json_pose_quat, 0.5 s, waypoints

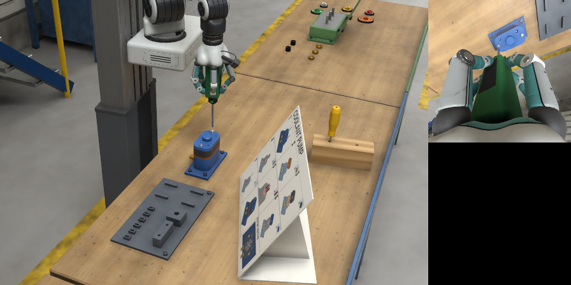R 304 -256 251, 0 0 -100, -100 -8 0, 38, tips 0 -32 145, 27 -9 146, 15 20 145, -14 20 145, -24 -8 145. Base. Camera 714 -1675 1020, -23 81 -55, 96 29 3
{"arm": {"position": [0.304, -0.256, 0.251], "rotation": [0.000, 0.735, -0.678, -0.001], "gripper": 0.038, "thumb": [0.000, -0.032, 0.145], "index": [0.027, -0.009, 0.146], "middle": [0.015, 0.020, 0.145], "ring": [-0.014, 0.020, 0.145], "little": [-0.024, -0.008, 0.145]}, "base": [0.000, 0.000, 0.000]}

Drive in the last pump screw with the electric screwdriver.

{"arm": {"position": [0.304, -0.256, 0.246], "rotation": [-0.001, 0.736, -0.677, -0.001], "gripper": 0.023, "thumb": [0.000, -0.005, 0.130], "index": [-0.010, -0.001, 0.121], "middle": [0.007, -0.006, 0.131], "ring": [-0.008, -0.005, 0.132], "little": [0.014, 0.000, 0.116]}}
